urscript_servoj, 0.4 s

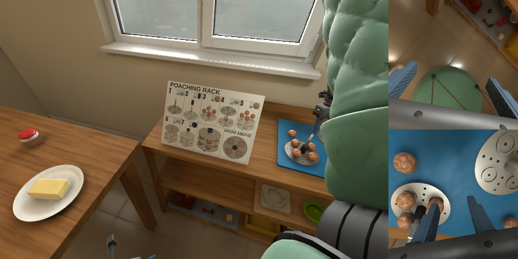R joints 129 23 129 106 37 38 -69, 438 -786 905, -15 4 -99, -25 -97 0, 44. L joints -33 5 -17 143 4 -90 4, 332 94 692, 28 -25 -93, -26 -95 18, 110. Torso joints 673. Base. Camera 132 -37 1438, 68 -29 -68, -39 -92 0
servoj([2.2491, 0.4060, 2.2526, 1.8523, 0.6377, 0.6565, -1.2024]) # right
rq_move(153) # right
servoj([-0.5719, 0.0871, -0.3002, 2.4943, 0.0762, -1.5734, 0.0619]) # left
rq_move(0) # left
set_torso([0.673])
set_base([0.000, 0.000, 0.0000])

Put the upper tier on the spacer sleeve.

servoj([2.3105, 0.5942, 2.2157, 1.7127, 0.6407, 0.6201, -1.3100]) # right
servoj([-0.5723, 0.0886, -0.2964, 2.4944, 0.0808, -1.5726, 0.0612]) # left
set_base([0.000, 0.000, 0.0002])
